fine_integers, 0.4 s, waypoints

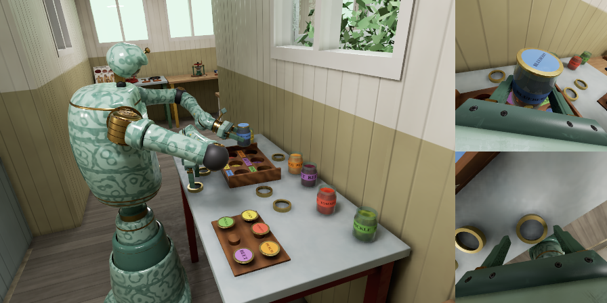R 291 -83 47, 0 -1 -100, -41 -91 1, 88. L 565 18 171, 79 -51 -35, -55 -84 -1, 67. Base. Camera 130 -1220 662, 25 88 -40, 95 -30 -6
29095,-8320,4684,30668,-6523,-41,8833,56455,1848,17059,22450,-6702,15676,6665,0,0,0

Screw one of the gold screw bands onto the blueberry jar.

28865,-8461,1500,30605,-6523,22,8833,56395,1847,17116,22430,-6698,15695,5513,0,7,3
